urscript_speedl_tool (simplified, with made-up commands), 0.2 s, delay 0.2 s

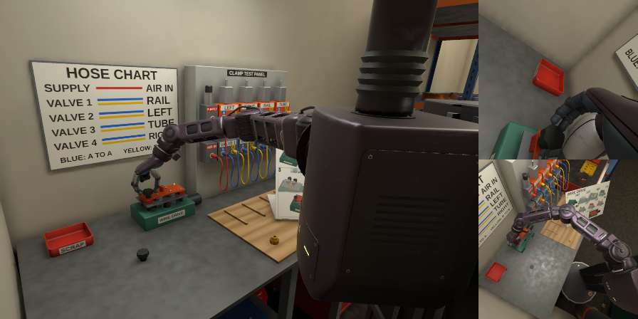R -283 373 807, 1 100 0, -94 1 -35, 33, tips 14 16 105, 20 62 105, 5 61 105, -8 34 48, -18 35 43. Base. Camera 497, 1 30 95, 100 -4 0

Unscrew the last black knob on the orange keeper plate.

speedl(in_tool([0.006, 0.000, 0.000, 0.03, 0.03, 1.36]), a=5)
rq_move(135)
set_thumb([0.000, 0.000, 0.000])
set_index([0.000, 0.000, 0.000])
set_middle([0.005, -0.002, 0.000])
set_ring([-0.004, -0.003, 0.007])
set_little([-0.001, 0.005, -0.002])
set_base([0.000, 0.000, 0.00])
